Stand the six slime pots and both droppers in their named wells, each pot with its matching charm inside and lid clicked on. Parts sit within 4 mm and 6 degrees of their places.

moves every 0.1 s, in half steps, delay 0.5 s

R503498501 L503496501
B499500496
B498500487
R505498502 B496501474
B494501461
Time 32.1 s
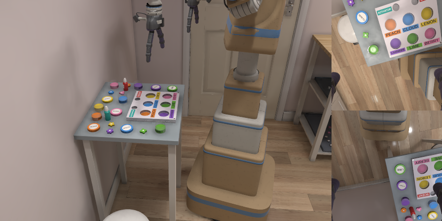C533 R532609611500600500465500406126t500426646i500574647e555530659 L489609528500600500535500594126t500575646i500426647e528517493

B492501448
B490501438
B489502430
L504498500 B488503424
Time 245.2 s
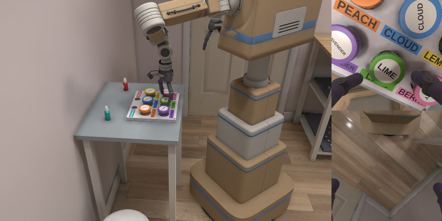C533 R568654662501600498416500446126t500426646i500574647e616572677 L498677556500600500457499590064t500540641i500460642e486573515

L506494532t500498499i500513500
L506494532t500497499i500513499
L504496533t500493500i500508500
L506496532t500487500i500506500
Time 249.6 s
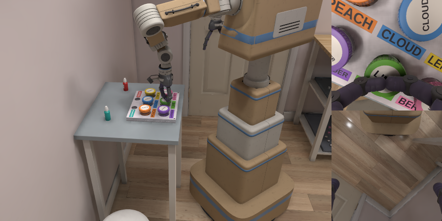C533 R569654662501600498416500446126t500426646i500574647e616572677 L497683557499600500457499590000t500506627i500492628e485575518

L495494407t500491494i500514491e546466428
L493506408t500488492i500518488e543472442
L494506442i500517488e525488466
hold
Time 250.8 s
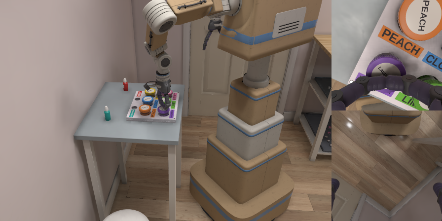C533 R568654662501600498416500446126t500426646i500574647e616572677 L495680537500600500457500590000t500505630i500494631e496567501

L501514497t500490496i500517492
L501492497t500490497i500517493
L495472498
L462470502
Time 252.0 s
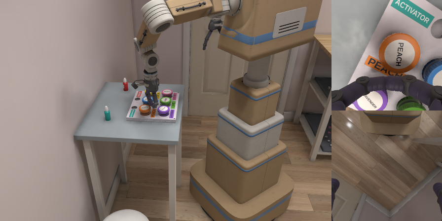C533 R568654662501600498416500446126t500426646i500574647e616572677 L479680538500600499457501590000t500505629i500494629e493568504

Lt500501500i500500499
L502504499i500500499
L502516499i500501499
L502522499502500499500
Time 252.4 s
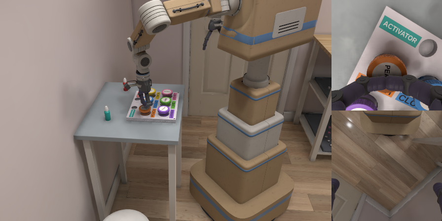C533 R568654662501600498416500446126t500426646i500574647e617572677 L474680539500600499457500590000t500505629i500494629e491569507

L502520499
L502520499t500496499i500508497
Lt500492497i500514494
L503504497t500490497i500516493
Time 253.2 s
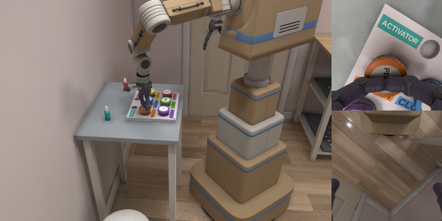C533 R569654662501600498416500446126t500426646i500574647e616572677 L473683539500600500457500590000t500505626i500493626e490570508

L515502597i500517490
L511508577
L506504536
hold
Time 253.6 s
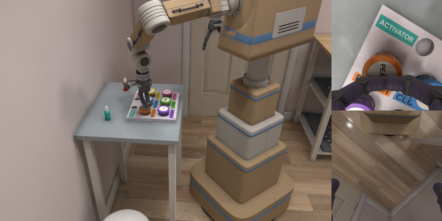C533 R568654662501600498416500446126t500426646i500574647e616572677 L474680542500600500457500590000t500505629i500494629e491569507

Lt500494495i500511493
L504496499t500498498i500505497
L504504500t500501499i500501499
L503516501t500500499i500500499
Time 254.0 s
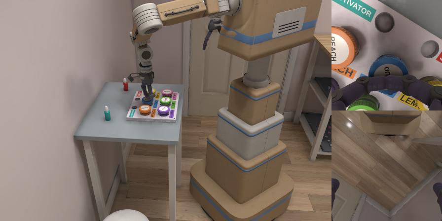C533 R568654662501600498416500446126t500426646i500574647e616572677 L476681559500600500457500590000t500505629i500494630e484574518

L504522499t500500499
L504520499
L503520497t500496499i500507498
Lt500491497i500513494
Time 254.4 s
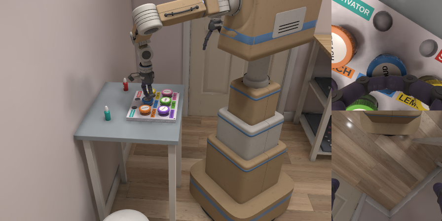C533 R568654662501600498416500446126t500426646i500574647e616572677 L476681559500600500457500590000t500506629i500494630e484574519

L503504497t500490497i500516493
L504480494i500515494
L507468517i500515493
L510472556t500490495i500515491
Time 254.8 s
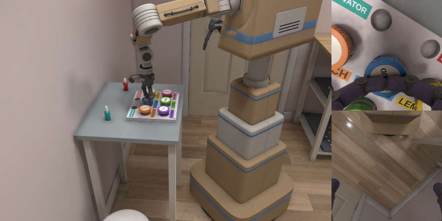C533 R569654662501600498416500446126t500426646i500574647e616572677 L476683559500600500457500590000t500507626i500493627e484575520

L514486589t500490494i500516490e472514576
L514502600
L509506581t500490494
L508504536
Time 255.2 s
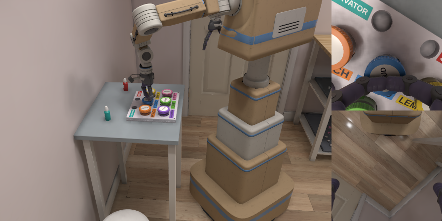C533 R568654662501600498416500446126t500426646i500574647e616572677 L476681559500600500457500590000t500505628i500494629e484575519

hold
Lt500494496i500511494
Lt500498498i500505497
L502504499t500501500i500501500
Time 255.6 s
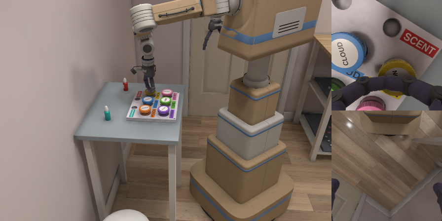C533 R568654663501600498416500446126t500426646i500574647e616572677 L478680578500600500457500590000t500505629i500494629e479578535

L502516499i500500499
L502522499t500500499
L502520499
L503520497t500496498i500508497
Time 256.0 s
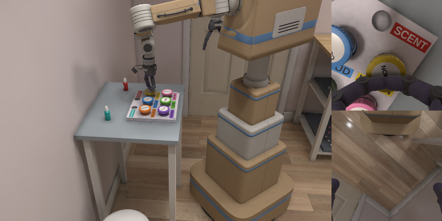C533 R568654662501600498416500446126t500426646i500574647e616572677 L478680579500600500457500590000t500505629i500494630e479578535

Lt500492497i500514494
L503504497498500501500t500490497i500516493
L502480495
L504470494
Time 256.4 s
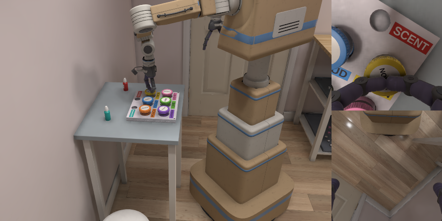C533 R569654662501600498416500446126t500426646i500574647e616572677 L478683579500600500457500590000t500506627i500493628e479579536

L504476499i500516491
Lt500490494i500516490
L504494500i500517490
hold
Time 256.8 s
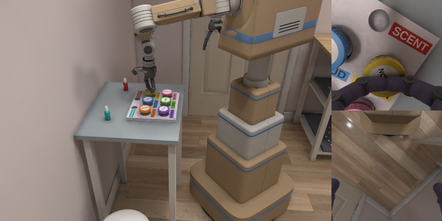C533 R568654662501600498416500446126t500426646i500574647e616572677 L478683579500600500457500590000t500505627i500494628e479580537

L497484503501502502500t500492495i500513492
L487464510500506504500t500503499i500500497
L465454527499510507500t500517502i500485501
L440458543496514510500t500520501i500479501
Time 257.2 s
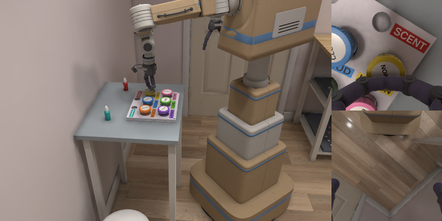C533 R568654662501600498416500446126t500426646i500574647e616572677 L478679579500600500457500590000t500505629i500494629e479578535

L421470560496518510500t500517501
L414484565496518512500
L412494565496518512500t500503500
L413500563496518512500t500500499i500499500
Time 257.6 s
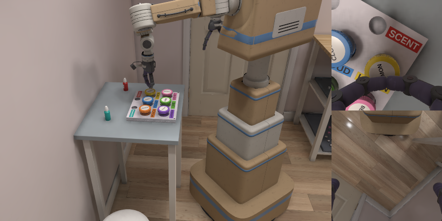C533 R568654662501600498416500446126t500426646i500574647e616572677 L475675580498600500459499591000t500507629i500493629e479577535

L423506556496516512500t500499500i500501500
L445514541498512512500t500499500i500501500
L468514523499508509500
L486506508
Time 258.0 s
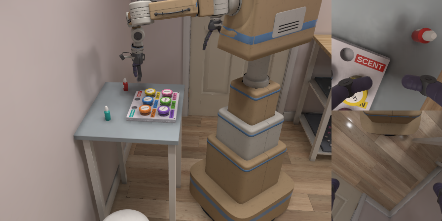C533 R568654662501600498416500446126t500426646i500574647e616572677 L459671592491600498471499596037t500527630i500474630e477576546

hold
hold
hold
hold
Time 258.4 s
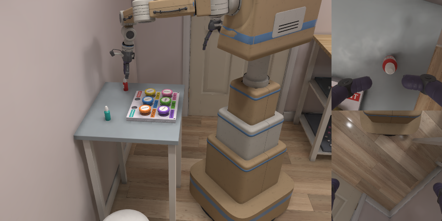C533 R568654662501600498416500446126t500426646i500574647e616572677 L444673602484599497480500598036t500526630i500474630e478578562

hold
L506498498
hold
hold
hold
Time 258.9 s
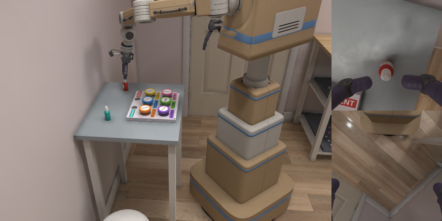C533 R568654662501600498416500446126t500426646i500574647e616572677 L443674603483598497481500598036t500526630i500474630e479579564

L504516499
L503536497
L505548496
L504548499
L504536499
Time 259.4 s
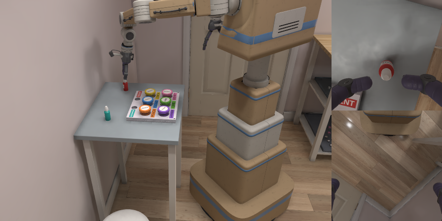C533 R568654662501600498416500446126t500426646i500574647e616572677 L443674603483598497481500598036t500526630i500474630e479579564

L504522500
hold
L504500499
L504496499
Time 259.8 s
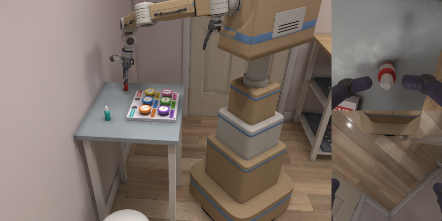C533 R568654662501600498416500446126t500426646i500574647e616572677 L443683603483599497481500598036t500526630i500474630e480585567

hold
Lt500495500i500505500
L504496499
L504498499i500505500
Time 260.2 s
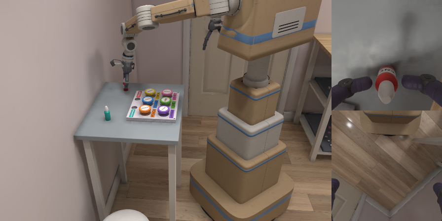C533 R568654662501600498416500446126t500426646i500574647e616572677 L443687603483598497481500598036t500526630i500474630e481587568

Lt500498500i500505500
Lt500498500i500505500
Lt500497500i500502500
Lt500500499i500503499
Lt500497497i500508496
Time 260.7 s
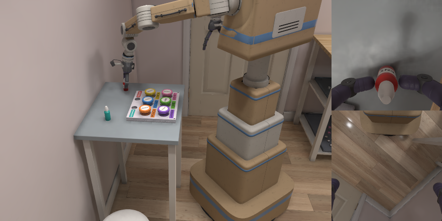C533 R568654662501600498416500446126t500426646i500574647e616572677 L443687603483598497481500598028t500522630i500478630e481587568

Lt500493496i500513493
L504492499t500492496
L505476496t500491496i500513494
L509460490
L524450462e481462447
